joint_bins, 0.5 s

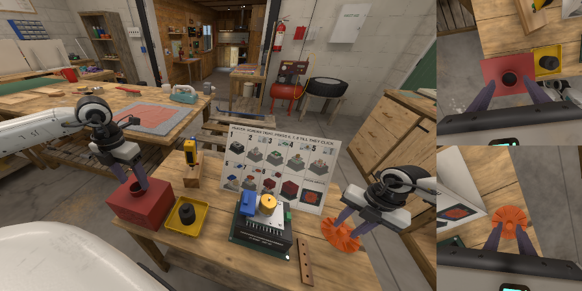R joints 96 31 -124 74 -75 63 -124, 548 -238 47, 0 0 -100, -32 -95 0, 38. L joints 103 102 -99 126 -89 95 -145, 288 444 173, 0 0 -100, 19 -98 0, 80. Torso joints 394. Base. Camera 146 41 577, 70 38 -61, 47 -88 0

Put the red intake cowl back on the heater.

122 126 128 124 126 124 128 76 128 128 128 128 128 128 128 159 128 128 128 128
